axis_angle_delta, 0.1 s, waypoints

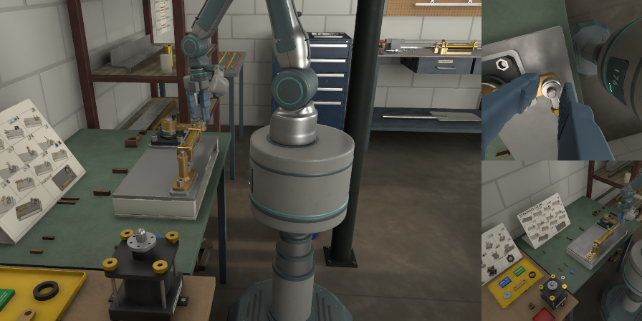R 342 -92 991, -9 4 -99, -87 48 10, 32. Base. Camera 67 1256 1441, 10 -91 -41, -99 -11 0

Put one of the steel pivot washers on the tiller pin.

position: 0.0 0.0 3.0; rotation: -0.16 0.19 -0.97 0.4
base: 0.0 0.1 0.0
